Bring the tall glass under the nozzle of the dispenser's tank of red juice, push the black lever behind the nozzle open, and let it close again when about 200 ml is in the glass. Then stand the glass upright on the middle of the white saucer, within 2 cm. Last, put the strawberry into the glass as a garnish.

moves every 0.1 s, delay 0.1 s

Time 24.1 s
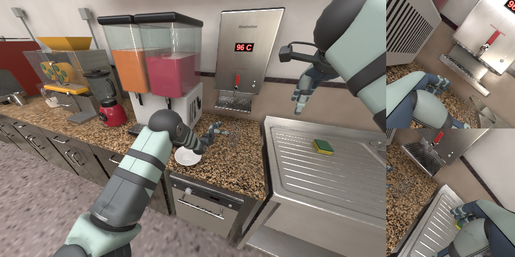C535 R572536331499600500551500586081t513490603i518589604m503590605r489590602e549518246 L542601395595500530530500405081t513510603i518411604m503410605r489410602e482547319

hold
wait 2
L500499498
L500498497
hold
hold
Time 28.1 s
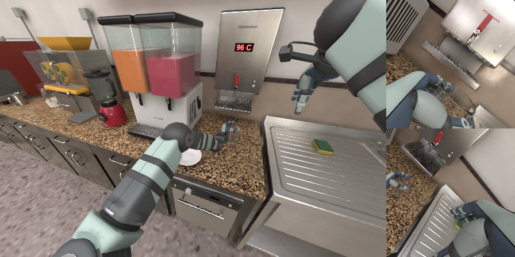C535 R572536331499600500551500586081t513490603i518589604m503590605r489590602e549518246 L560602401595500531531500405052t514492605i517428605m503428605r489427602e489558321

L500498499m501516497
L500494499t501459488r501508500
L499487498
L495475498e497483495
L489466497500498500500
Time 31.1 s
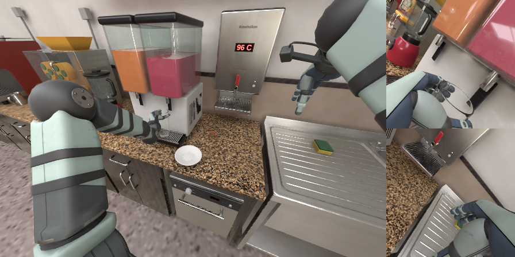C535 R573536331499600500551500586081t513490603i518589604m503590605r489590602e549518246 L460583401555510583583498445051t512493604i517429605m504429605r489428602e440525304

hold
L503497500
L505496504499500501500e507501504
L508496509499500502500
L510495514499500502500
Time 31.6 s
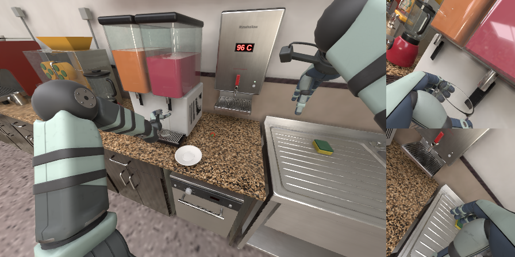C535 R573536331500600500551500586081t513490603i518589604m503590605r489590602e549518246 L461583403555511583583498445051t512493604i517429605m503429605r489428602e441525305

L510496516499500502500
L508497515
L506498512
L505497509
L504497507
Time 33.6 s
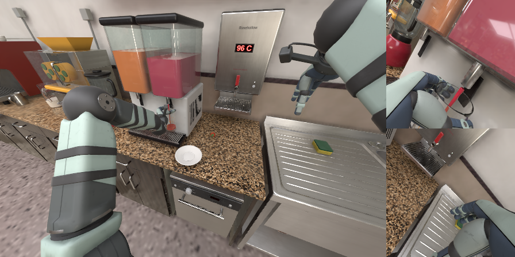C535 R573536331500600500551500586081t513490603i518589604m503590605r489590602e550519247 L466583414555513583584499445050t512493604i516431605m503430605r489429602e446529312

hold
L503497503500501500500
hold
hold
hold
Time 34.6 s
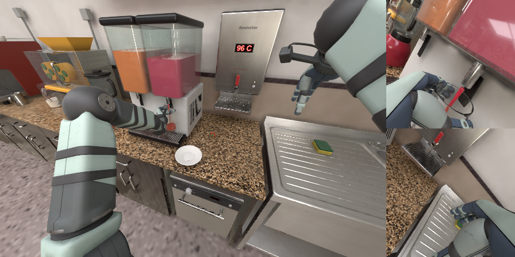C535 R573536331500600500551500586081t513490603i518589604m503590605r489590602e550519247 L466583414555513582583499445050t512493604i516431605m503430605r489429602e446530312

hold
hold
hold
Lt503459489i501523496
hold
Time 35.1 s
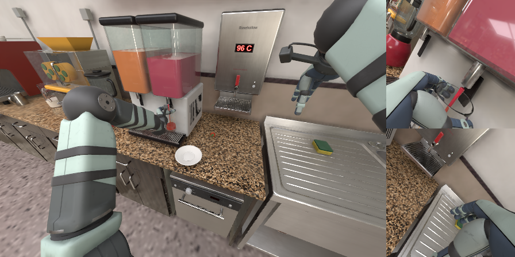C535 R573536331500600500551500586081t513490603i518589604m503590605r489590602e550519247 L466583414555513582583499445050t512493604i516431605m503430605r489429602e446530312

hold
hold
L504496502
hold
hold
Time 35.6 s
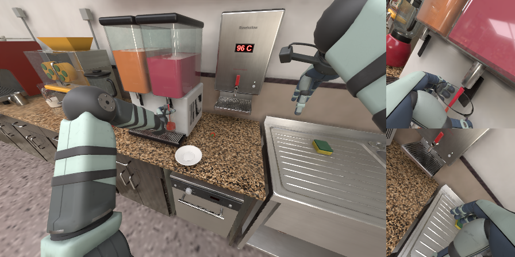C535 R573536331500600500551500586081t513490603i518589604m503590605r489590602e550519247 L466583414555513582583499445050t512493604i517431605m503430605r489429602e446530312

hold
hold
hold
hold
hold
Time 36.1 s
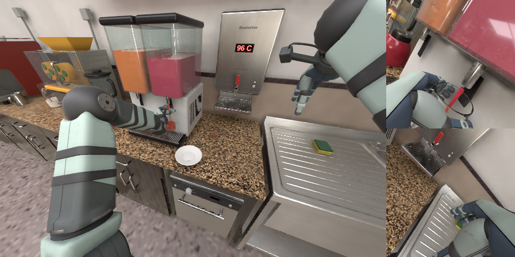C535 R573536331500600500551500586081t513490603i518589604m503590605r489590602e550519247 L466583414555513582583499445050t512493604i517431605m503430605r489429602e446529311

hold
hold
hold
hold
hold
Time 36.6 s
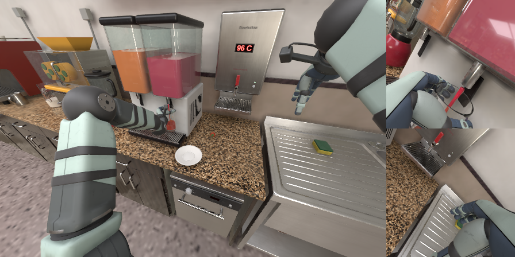C535 R573536331500600500551500586081t513490603i518589604m503590605r489590602e550519247 L466583414555513582583499445050t512493604i517431605m503430605r489429602e446529311

hold
hold
hold
hold
hold
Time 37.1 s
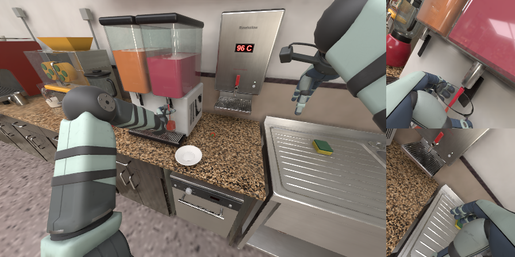C535 R573536331500600500551500586081t513490603i518589604m503590605r489590602e550519247 L466583414555513582583499445050t512493604i517431605m503430605r489429602e446529311

hold
hold
hold
hold
hold
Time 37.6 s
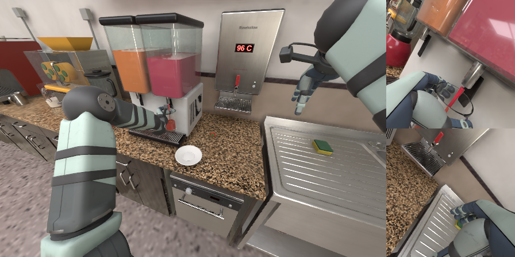C535 R573536331500600500551500586081t513490603i518589604m503590605r489590602e550519247 L466583414555513582583499445050t512493604i517431605m503430605r489429602e446529311

hold
hold
hold
hold
hold
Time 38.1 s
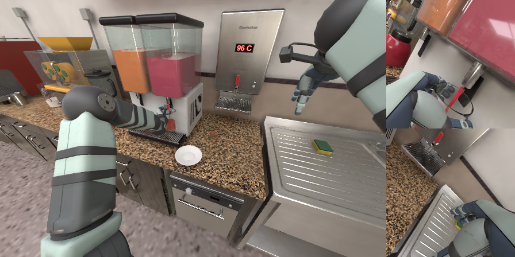C535 R573536331500600500551500586081t513490603i518589604m503590605r489590602e550519247 L466583414555513582583499445050t512493604i517431605m503430605r489429602e446529311

Lt505459489r501508499
hold
hold
hold
hold
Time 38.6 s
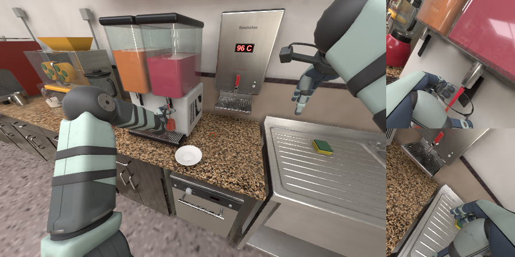C535 R573536331500600500551500586081t513490603i518589604m503590605r489590602e550519247 L466583414555513582583499445050t512493604i517431605m503430605r489429602e446529311

hold
hold
hold
hold
hold
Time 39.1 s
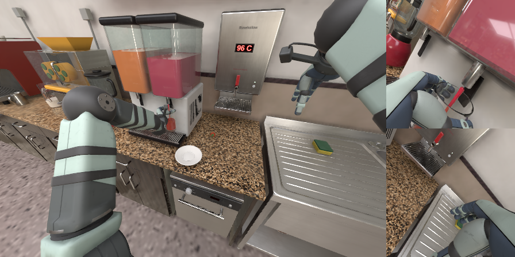C535 R573536331500600500551500586081t513490603i518589604m503590605r489590602e550519247 L466583414555513582583499445050t512493604i517431605m503430605r489429602e446529311

hold
hold
hold
hold
hold
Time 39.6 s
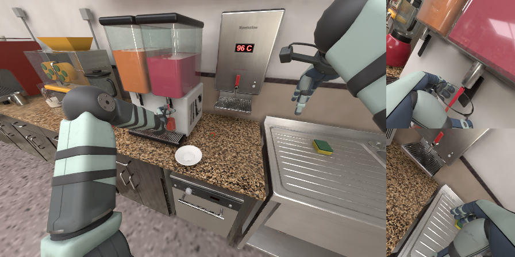C535 R573536331500600500551500586081t513490603i518589604m503590605r489590602e550519247 L466583414555513582583499445050t512493604i517431605m503430605r489429602e446529311

hold
hold
hold
hold
hold
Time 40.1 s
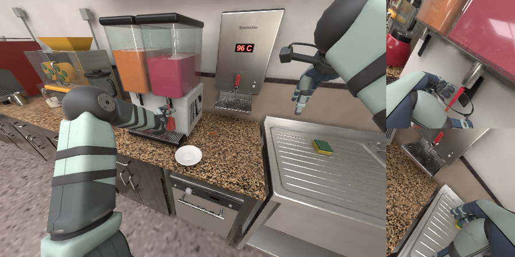C535 R573536331500600500551500586081t513490603i518589604m503590605r489590602e550519247 L466583414555513582583499445050t512493604i517431605m503430605r489429602e446529311

hold
hold
hold
hold
hold
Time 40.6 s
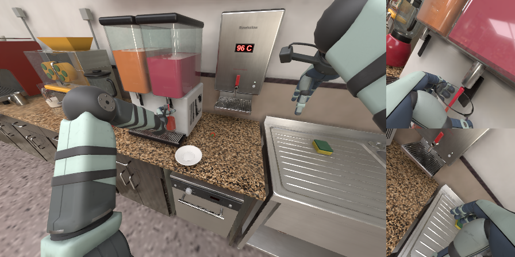C535 R573536331500600500551500586081t513490603i518589604m503590605r489590602e550519247 L466583414555513582583499445050t512493604i517431605m503430605r489429602e446529311

hold
hold
hold
hold
hold
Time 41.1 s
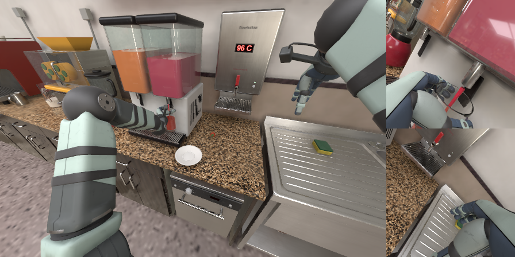C535 R573536331500600500551500586081t513490603i518589604m503590605r489590602e550519247 L466583414555513582583499445050t512493604i517431605m503430605r489429602e446529311

hold
hold
hold
hold
hold
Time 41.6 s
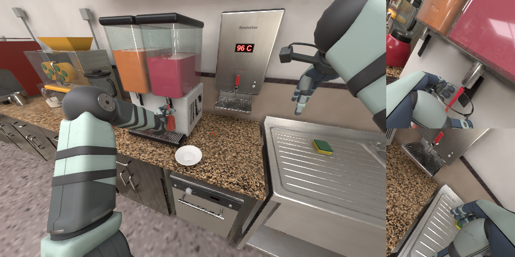C535 R573536331500600500551500586081t513490603i518589604m503590605r489590602e550519247 L466583414555513582583499445050t512493604i517431605m503430605r489429602e446529311

hold
hold
hold
hold
hold
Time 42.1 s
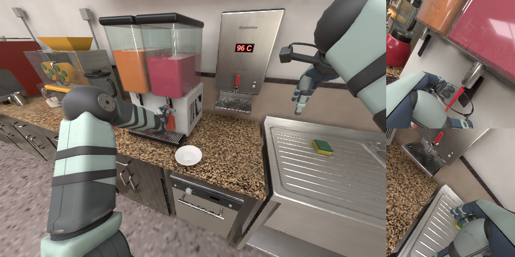C535 R573536331500600500551500586081t513490603i518589604m503590605r489590602e550519247 L466583414555513582583499445050t512493604i517431605m503430605r489429602e446529311

hold
hold
hold
hold
hold
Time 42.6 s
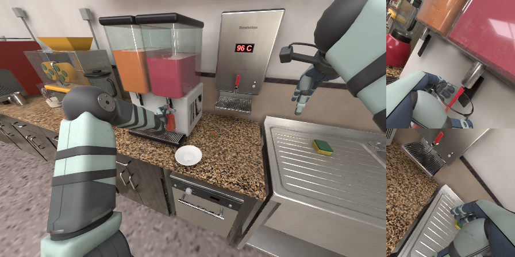C535 R573536331500600500551500586081t513490603i518589604m503590605r489590602e550519247 L466583414555513582583499445050t512493604i517431605m503430605r489429602e446529311

hold
L503496500
L501496496
L499495492
L498495488
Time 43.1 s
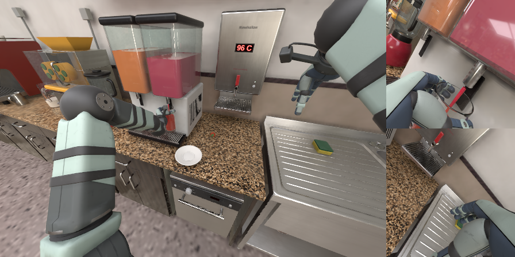C535 R573536331500600500551500586081t513490603i518589604m503590605r489590602e550518247 L465583412555513582583499445050t513493604i517431605m503430605r489429602e446529311

L498496488500500500500
L498496491
hold
hold
L500497496
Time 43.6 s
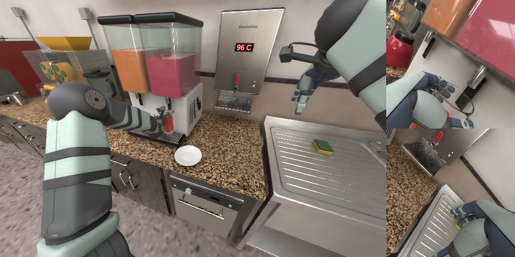C535 R573536331499600500551501586081t513490603i518589604m503590605r489590602e549518246 L464583408555513582583499445050t513493604i517430605m503430605r489429602e443527307

hold
hold
L499498495500501500500
L498499491500503500500
L496501484501506500500
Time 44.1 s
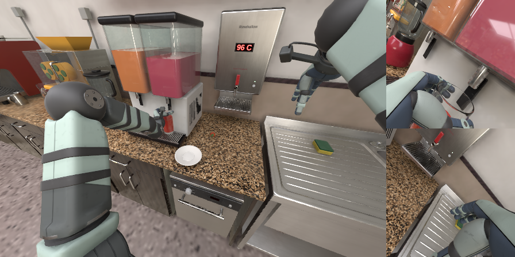C535 R573536331499600500551501586081t513490603i518589604m503590605r489590602e549518246 L463583407557513581582499443050t513493604i517430605m503430605r489429602e442526306

L497502477501508500500
L504502471501511501500
L513502468502514501500e509496498
L522502469502514500500
L529502472501514499500t502459489
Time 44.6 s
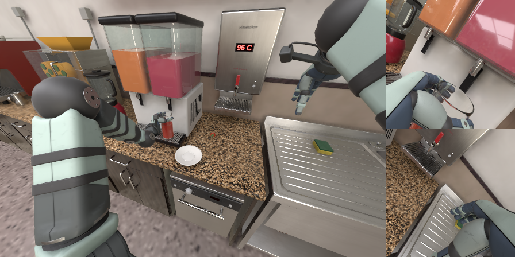C535 R573536331500600500551500586081t513490603i518589604m503590605r489590602e550518246 L467585394570512570571501429050t513493604i517430605m503430605r489429602e443523304

L533501473501515499500
L533502473502515500500
L532503473502514500500
L532505473502514500500
L531508475502514499500
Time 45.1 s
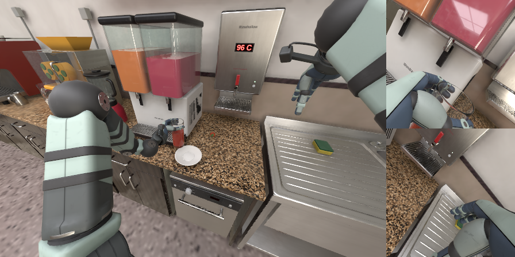C535 R573536331499600500551500586081t513490603i518589604m503590605r489590602e549518246 L484587380586510551551503414050t513493604i517430605m503430605r489429602e445526307

L526512479502512499500e490523518
L517517485501508500500e483527516
L509519490501504500500e478529514
L503515494500502500500e481524509
L501509497e489515505
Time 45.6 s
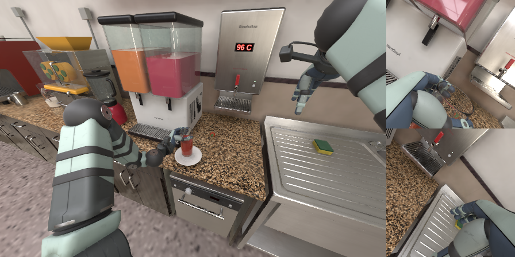C535 R573536331500600500551500586081t513490603i518589604m503590605r489590602e549518246 L494596372592508538538504407050t513493604i517430605m503430605r489429602e437538315

L501503498e495507502
Le499503501
hold
hold
hold
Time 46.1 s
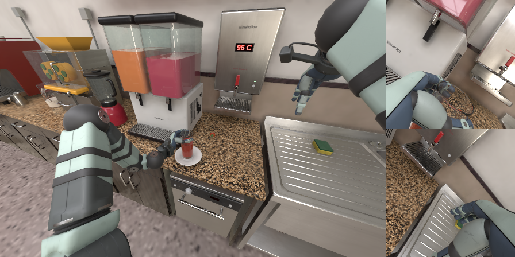C535 R573536331499600500551501586081t513490603i518589604m503590605r489590602e549518246 L494598373592509537537504407050t513493604i517430605m503430605r489429602e434542316

L501499497
L504500497e495505500
L505501497e493508501
L503501497e495508501
L502502497e498506502
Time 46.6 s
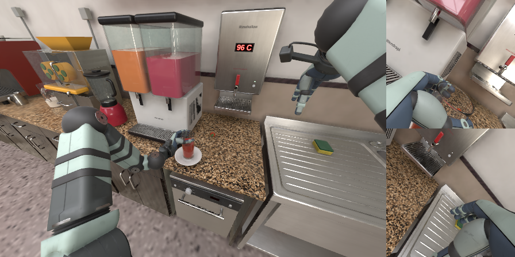C535 R573536331499600500551500586081t513490603i518589604m503590605r489590602e549518246 L496599372592509537537504407050t513493604i517430605m503430605r489429602e432544317

L501503497
L500503498
L500502498
L501502498
L501503498
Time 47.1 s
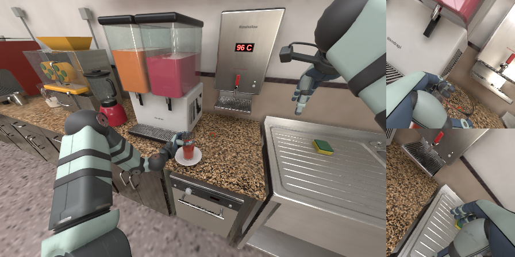C535 R573536331499600500551500586081t513490603i518589604m503590605r489590602e549518246 L496601372592509537537504407050t513493604i517430605m503430605r489429602e431547318

L500504498
L500498498t500459489m500514496
hold
hold
hold
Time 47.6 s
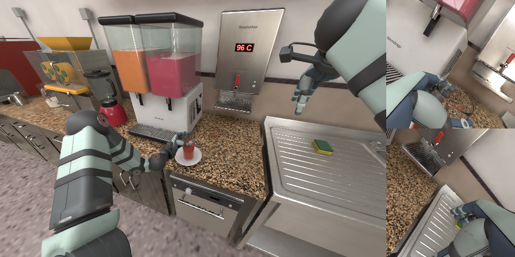C535 R573536331499600500551500586081t513490603i518589604m503590605r489590602e549518246 L496601372592509537537504407050t513493604i517430605m503430605r489429602e431547318

hold
hold
L500499498t500462491i500521497m500512497
Lt500482498i500510499m500506499r500503500
Lt500501500i500500501m500500501r500499500
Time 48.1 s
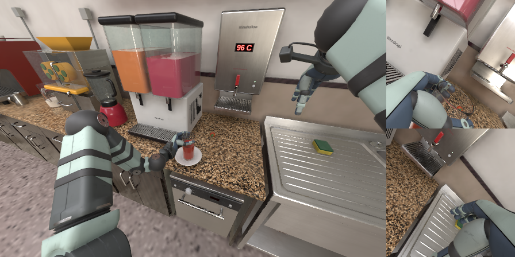C535 R573536331499600500551500586081t513490603i518589604m503590605r489590602e549518246 L496601372592509537537504407050t513493604i517430605m503430605r489429602e431547318

Li500499500m500499500
Lr500499500
Lt500499500i500500499m500499500r500499500
Lt500501500i500499500m500498500r500498500
Lt500505500i500495500m500494500r500495500
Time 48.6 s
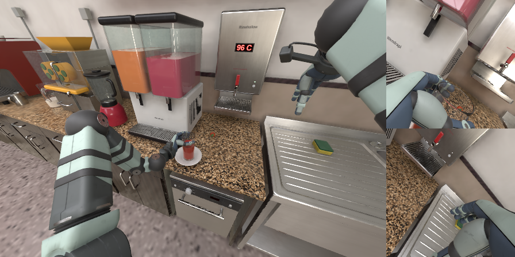C535 R573536331499600500551500586081t513490603i518589604m503590605r489590602e549518246 L496601372592509537537504407055t513496604i517428605m503428605r489427602e431547318

Lt499508500i501491500m501492500r500492500
Lt499509500i501489500m501490500r500490500
Lt499505500i500494500m501494500r500493500
L500500498i500498500
hold
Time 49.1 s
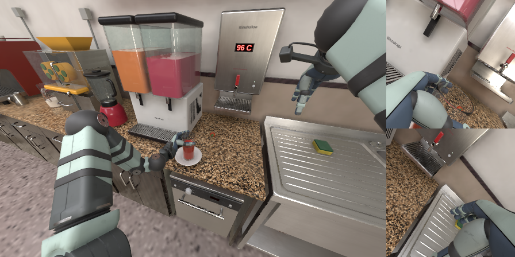C535 R573536331499600500551500586081t513490603i518589604m503590605r489590602e549518246 L496601372592509537537504407075t512505604i518417605m503418605r489417602e431547318

Lt500499500
hold
hold
L499494498t500502500i500498500m500498500r501498500
L498487497t500505500i500495500m500495500r501495500
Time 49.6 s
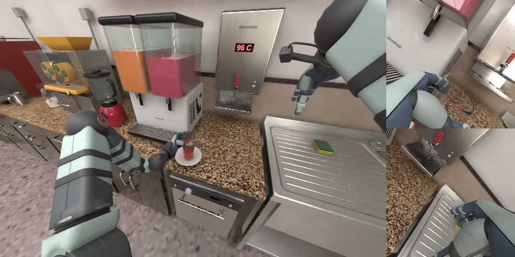C535 R573536331499600500551500586081t513490603i518589604m503590605r489590602e549518246 L496601372592509537537504407074t512504604i518417605m504417605r489417602e431547318

L497476496t501506499i500494499m500493500r500494500
L495466495r500495500
L496457496500499502500
L501453498499498504500t500501500
L515465505497495508500
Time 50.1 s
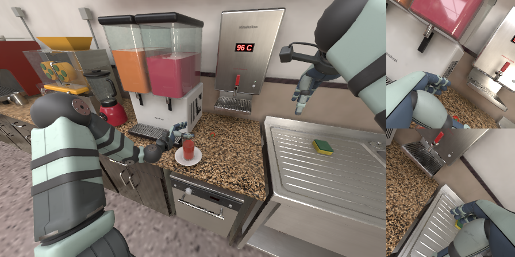C535 R573536331500600500551500586081t513490603i518589604m503590605r489590602e550518246 L494585371592510538537504407081t513510603i518411604m503410605r489410602e431532308

L529482512495492512500t500494501i500506501m500502500r500503500
L537495517494490514500t500490501i500509501m500505500r500506500
L539502519494489515500t500487501m500509500r500509500
L538505519494489515500i500506500m500510500r500510500
L538506518494489515500i500506500m500510500r500506500
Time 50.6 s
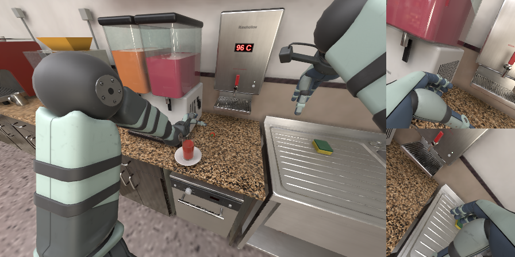C535 R573536331499600500551501586081t513490603i518589604m503590605r489590602e549518247 L509580380580534548549506413070t513501604i518420605m504417605r490417602e464513291

L536509519494489515500m500505500r500506500e557517497
L535513520495489515500t500503499i500502500m500501500r500504500
L531522522495490514500t500495500i500507500m500505499
L526531525495490514500t500500499i500501500m500501500e532536526
L516538527495491512500t500496500i500504500m500501500
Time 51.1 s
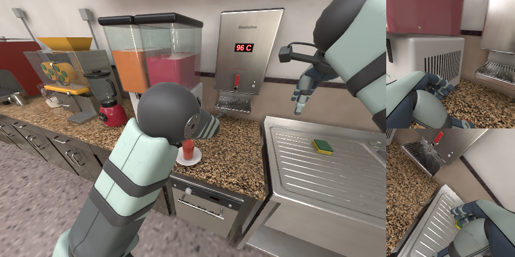C535 R572536331499600500551500586081t513490603i518589604m503590605r489590602e548518247 L526588392558559557562513423057t513496605i518427605m504425605r490425602e491522291

L508542527496493510500t500502499i500497500m500499500
L502544525497494509500
L499545523497495508500
L498539520498496507500
L498533517498496506500
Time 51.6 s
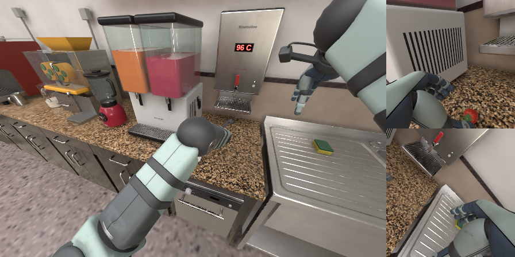C535 R572536331499600500551500586081t513490603i518589604m503590605r489590602e549518246 L528612406539572558569519430058t513496604i518425605m504425605r490425602e502544305

L499522511499497504500
L499513505
L499504501
L499500499500500500500
hold
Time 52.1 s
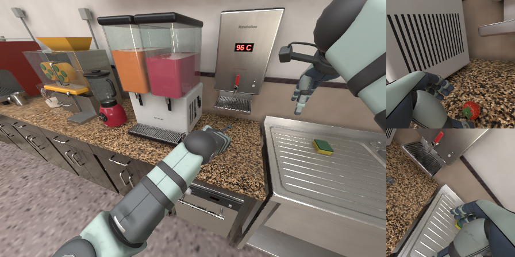C535 R572536331499600500551500586081t513490603i518589604m503590605r489590602e549518246 L527621411534574558570521432059t513496604i518425605m504425605r490425602e504557310

hold
hold
hold
L500501502500499500500t500496500i500504500m500504500r500504500
L501505505500498500500t500495500i500503500m500501500
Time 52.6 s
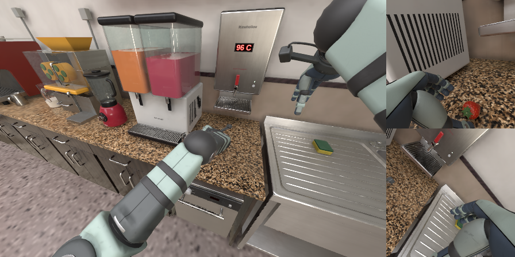C535 R572536331499600500551500586081t513490603i518589604m503590605r489590602e549518246 L527621411533575558570521432059t513496604i518425605m504425605r490425602e504557310

L502510509500497500500t500492500i500504500m500502500
L503514513500497500500t500499500i500501500m500502500
L504516513500497500500
L504515510t499499500i500502500m500501500r500502500
L504511506t500496500i500505500m500504500r500505500
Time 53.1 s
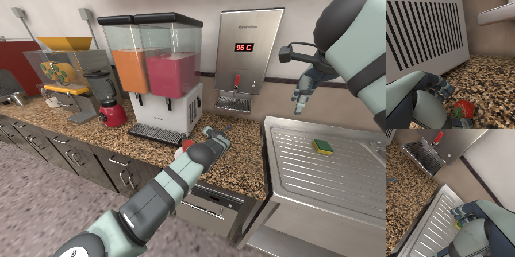C535 R572536331499600500551500586081t513490603i518589604m503590605r489590602e549518246 L529628418530575559574521436051t513492604i518429605m504429605r490429602e505571313

L503507503m500505500
L501503501t500497500
Lt500497500m500501500
Lt500493500i500503500m500501500
Lt500498500i500502500m500503500r500502500
